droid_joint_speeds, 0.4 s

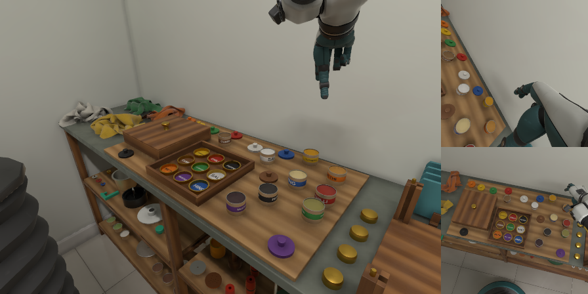R joints -20 109 90 91 -26 14, 499 -605 314, 11 -12 -99, 99 -7 12, 96, tips 15 -12 123, 23 106 124, 6 106 125, -10 40 66, -21 39 60. Torso joints 400. Base. Camera -118 -500 456, 87 20 -45, 21 -98 -3

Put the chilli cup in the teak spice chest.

[0.57, -0.69, -0.22, -0.42, -0.48, -0.40, 0.00, 0.000, 0.000, 0.000, 0.000, 0.000, 0.000, 0.000, 0.000, 0.000, 0.000, 0.000, 0.000, 0.000, 0.000, 0.000, 0.000, 0.000, 0.000, 0.000]
